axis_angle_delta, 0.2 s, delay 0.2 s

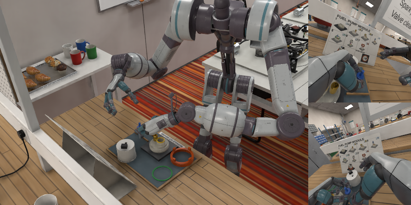R 504 -338 190, 34 68 -64, 90 -44 1, 103, tips 21 -4 153, 30 120 154, 6 119 154. L 534 -243 101, -19 -80 -57, -97 24 0, 10, tips 21 -36 153, 23 -80 155, 9 -54 80. Camera 1674 485 1175, -72 -40 -57, -45 89 -7

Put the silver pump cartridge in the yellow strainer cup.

right position: 0.0 0.0 0.0; gripper: 10.3; thumb: 0.0 0.0 -0.1; index: 0.0 0.0 0.0; middle: 0.0 0.0 0.0
left position: 0.7 5.9 6.2; rotation: 0.00 -0.02 1.00 3.5; gripper: 0.0; thumb: 0.2 -2.3 -0.7; index: 0.4 2.3 -0.8; middle: 0.0 -0.1 -0.2
